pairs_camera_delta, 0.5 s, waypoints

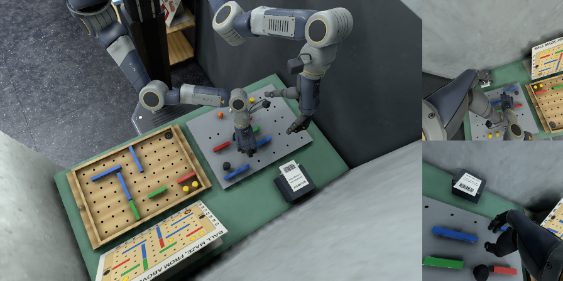R 153 25 1021, 5 34 94, 28 90 -34, 29, tips 14 25 125, 24 69 126, 6 69 125, -10 40 66, -21 39 59. L 187 -77 667, -48 23 85, -55 -83 -8, 96, tips 15 12 123, 21 -106 124, 4 -106 125, -13 -107 122, -28 -104 102. Base. Camera 1035, 8 -38 -92

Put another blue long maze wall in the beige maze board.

R: position x=+68 y=-27 z=+39 rotation rx=+1.2 ry=-3.3 rz=-12.0 grip=-1 thumb thumb_x=+0 thumb_y=+0 thumb_z=+0 index index_x=+0 index_y=+0 index_z=+0 middle middle_x=+0 middle_y=+0 middle_z=+0 ring ring_x=+0 ring_y=+0 ring_z=+0 little little_x=+0 little_y=+0 little_z=-1 | L: position x=+0 y=+0 z=+0 | base forward=+0 left=+0 turn_left=+0.0
